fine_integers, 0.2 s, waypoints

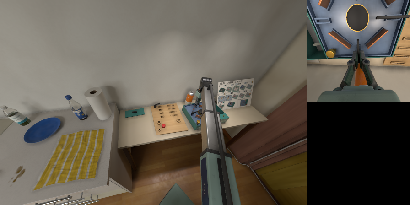R 775 463 114, 0 0 -100, -89 45 0, 4. Base. Camera 10 230 789, 48 53 -70, 74 -67 0
77493,46344,11436,-16411,26784,-87,364,0,0,0

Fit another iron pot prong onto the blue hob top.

77445,46275,10693,-16417,26781,-86,0,-52,30,-3
